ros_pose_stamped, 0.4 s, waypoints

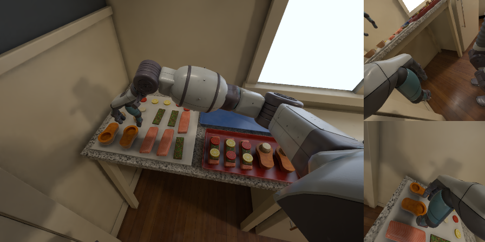R 643 -34 1040, 0 -1 -100, 67 74 -1, 64, tips 21 16 153, 30 100 155, 6 100 154. L 271 244 787, 5 -6 -100, -49 87 -8, 35, tips 22 -30 153, 30 -85 155, 6 -86 154. Base. Head -25 46. Camera 112 -34 1542, 63 -29 -72, -42 -91 0
right_pose: {position: {x: 0.6433, y: -0.0342, z: 1.0397}, orientation: {x: 0.359, y: 0.933, z: -0.005, w: 0.004}}
right_gripper: {position: 0.0639}
right_thumb: {thumb_x: 0.0215, thumb_y: 0.0161, thumb_z: 0.1531}
right_index: {index_x: 0.0297, index_y: 0.1002, index_z: 0.1547}
right_middle: {middle_x: 0.0059, middle_y: 0.1005, middle_z: 0.1542}
left_pose: {position: {x: 0.2708, y: 0.2441, z: 0.7867}, orientation: {x: -0.256, y: 0.966, z: -0.037, w: 0.014}}
left_gripper: {position: 0.0349}
left_thumb: {thumb_x: 0.0218, thumb_y: -0.0302, thumb_z: 0.1531}
left_index: {index_x: 0.0298, index_y: -0.0853, index_z: 0.1550}
left_middle: {middle_x: 0.0060, middle_y: -0.0857, middle_z: 0.1544}
base: {forward: 0.0000, left: 0.0000, turn_left: 0.000}
head: {pan: -0.434, tilt: 0.804}

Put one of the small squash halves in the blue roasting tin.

right_pose: {position: {x: 0.6432, y: 0.0058, z: 0.9956}, orientation: {x: 0.308, y: 0.951, z: -0.003, w: 0.004}}
right_gripper: {position: 0.0643}
right_thumb: {thumb_x: 0.0216, thumb_y: 0.0158, thumb_z: 0.1531}
right_index: {index_x: 0.0297, index_y: 0.1004, index_z: 0.1547}
right_middle: {middle_x: 0.0060, middle_y: 0.1006, middle_z: 0.1542}
left_pose: {position: {x: 0.2709, y: 0.2440, z: 0.7865}, orientation: {x: -0.256, y: 0.966, z: -0.037, w: 0.014}}
left_gripper: {position: 0.0347}
left_thumb: {thumb_x: 0.0217, thumb_y: -0.0304, thumb_z: 0.1531}
left_index: {index_x: 0.0306, index_y: -0.0860, index_z: 0.1542}
left_middle: {middle_x: 0.0060, middle_y: -0.0855, middle_z: 0.1543}
head: {pan: -0.433, tilt: 0.803}
